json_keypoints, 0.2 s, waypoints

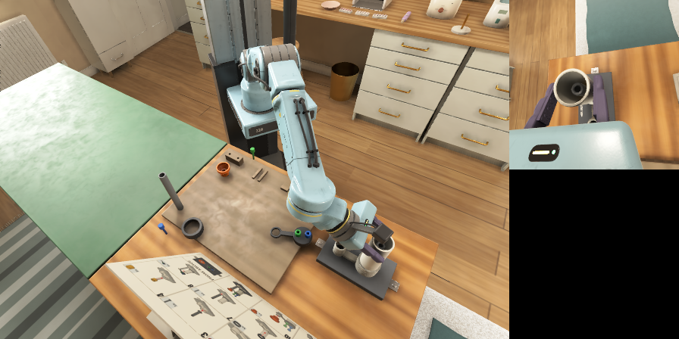R 843 -2 145, 61 55 -57, 66 -75 -2, 53. Camera 978 -270 701, -62 14 -77, 31 95 -8
{"arm": {"points": [769.1, -67.9, 213.5, 818.8, 24.9, 145.4, 866.4, -29.8, 144.2]}}

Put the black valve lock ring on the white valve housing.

{"arm": {"points": [761.4, -76.9, 221.5, 810.7, 16.2, 153.6, 858.4, -38.4, 152.0]}}
